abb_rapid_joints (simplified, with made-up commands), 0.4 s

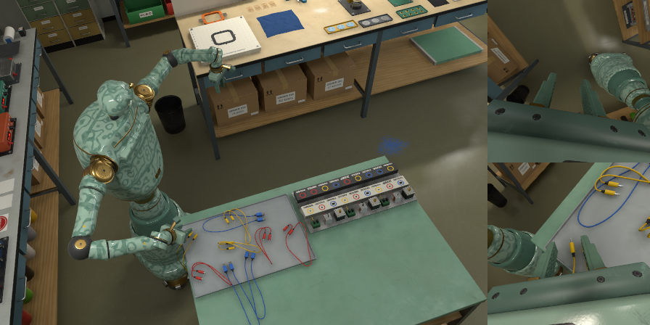R joints 44 81 -64 114 -75 52 -82, 381 -271 95, 15 71 -69, 97 -23 -1, 40. L joints 69 88 -48 105 143 -134 54, 360 499 265, 0 0 -100, -23 -97 0, 41. Torso joints 390. Base. Camera 989 -1072 1640, -21 61 -77, 97 23 -9
T_ROB_R: MoveAbsJ [44.3,80.6,-64.1,113.5,-74.7,51.5,-82.4], v10, fine, tool0;
T_ROB_R: g_MoveTo 40.5;
T_ROB_L: MoveAbsJ [68.5,88.2,-47.9,105.1,143.2,-133.9,53.7], v10, fine, tool0;
T_ROB_L: g_MoveTo 40.6;
Set_torso [390.2];
Set_base [0.0,0.0,0.0];

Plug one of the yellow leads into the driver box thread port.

T_ROB_R: MoveAbsJ [43.9,79.9,-64.6,113.1,-76.2,51.0,-81.6], v30, fine, tool0;
Set_base [0.0,-0.1,0.0];
